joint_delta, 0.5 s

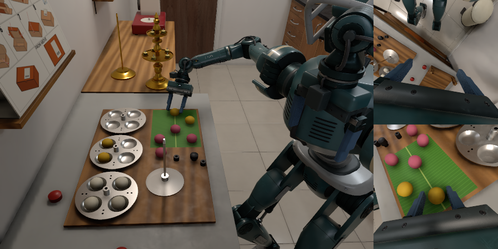R joints 102 116 -118 93 -52 61 -83, 295 -536 38, 48 47 -74, 70 -71 0, 52. L joints 154 42 -110 108 141 -101 63, 308 170 391, 0 0 -100, 0 100 0, 110. Torso joints 319. Base. Camera 740 453 729, -37 -72 -58, -90 44 3

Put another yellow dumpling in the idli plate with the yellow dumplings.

R501499498496505505498483 B500500500
